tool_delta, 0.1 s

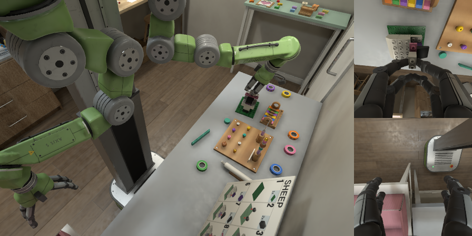R -416 684 218, 0 100 0, 59 0 80, 126, tips 18 -74 147, 18 74 147, -18 74 147, -18 -74 147. L 351 647 725, -26 95 16, -50 1 -87, 9, tips 19 11 145, 18 -14 145, -18 -5 145, -18 5 145. Base. Camera 786, 0 76 65, 100 0 0

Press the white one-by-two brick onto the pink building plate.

R500500500 L501500501501500500491t500470481i500542471m500539468r500461469 B500500500
